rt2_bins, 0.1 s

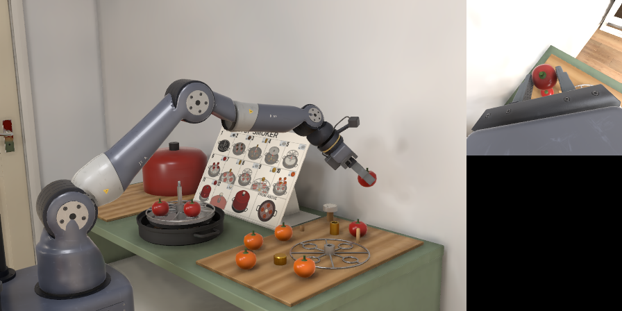R 798 -235 188, 56 -45 -70, -63 -77 -1, 48. Base. Camera -413 -1142 562, 62 75 -20, 77 -64 -3

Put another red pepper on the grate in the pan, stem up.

0 117 146 133 128 128 127 151 128 128 128
